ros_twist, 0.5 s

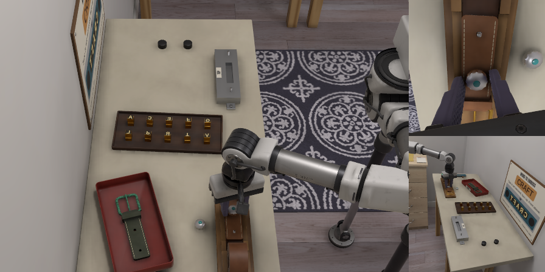R 621 202 823, 0 -1 -100, 97 25 0, 32. Camera 757 931 1990, -5 -63 -78, -100 5 3

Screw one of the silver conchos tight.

twist: {linear: {x: 0.000, y: 0.000, z: 0.000}, angular: {x: 0.00, y: 0.00, z: 0.27}}
gripper: {position: 0.022}
